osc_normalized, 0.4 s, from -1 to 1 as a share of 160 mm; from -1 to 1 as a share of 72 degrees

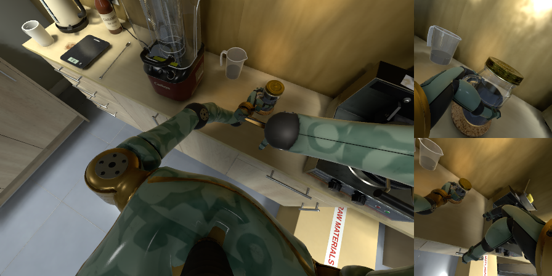R 343 -52 229, 0 -1 -100, 92 -38 0, 81, tips 12 -11 103, 18 89 104, 4 90 105. L 599 -6 63, 59 -76 -28, -79 -62 0, 70, tips 12 1 104, 17 -82 105, 3 -82 105. Camera 109 27 610, 34 19 -92, 47 -88 0

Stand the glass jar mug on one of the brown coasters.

[0.002, 0.000, -0.001, 0.000, 0.000, 0.000, -1.00, 0.000, 0.000, 0.000, 0.000, 0.000, 0.000, 0.000, 0.000, 0.000, -0.084, 0.100, 0.023, 0.000, 0.000, 0.000, -1.00, 0.006, 0.060, -0.006, 0.000, -0.041, -0.007, 0.000, -0.046, 0.000]
